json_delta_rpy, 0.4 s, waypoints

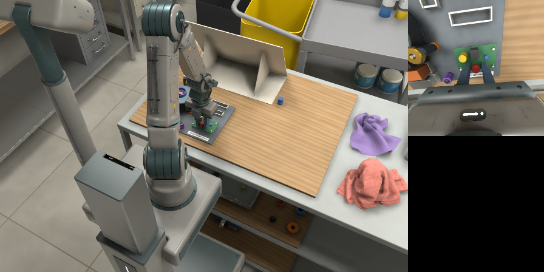R 396 72 53, 1 -1 -100, -2 -100 1, 27. Base. Camera -467 -446 1180, 55 33 -77, 48 -88 -3

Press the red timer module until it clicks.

{"arm": {"position": {"x": 0.5, "y": 1.1, "z": 18.7}, "grip": 0.23}}
